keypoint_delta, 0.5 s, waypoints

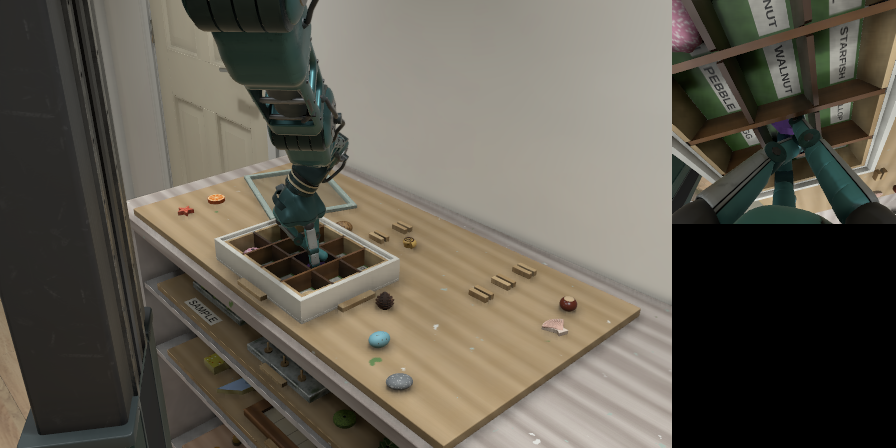R -59 645 1136, 14 99 -1, 99 -14 -10, 31, tips 0 30 138, 13 7 161, -23 13 163. Base. Camera 694, 0 45 90, 100 1 0

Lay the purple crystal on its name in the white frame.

R500500500495500500506498499t500497501i509505501m488507501 B500500500
